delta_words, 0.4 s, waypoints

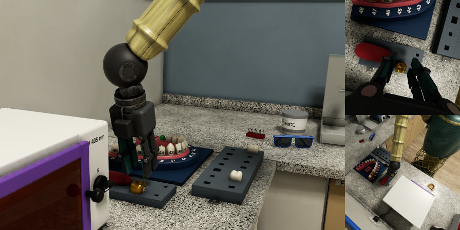R -65 299 796, 11 96 24, 91 0 -41, 37. Base. Camera 380, 1 23 97, 100 -2 0

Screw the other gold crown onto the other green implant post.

R right 2 down 34 near 2
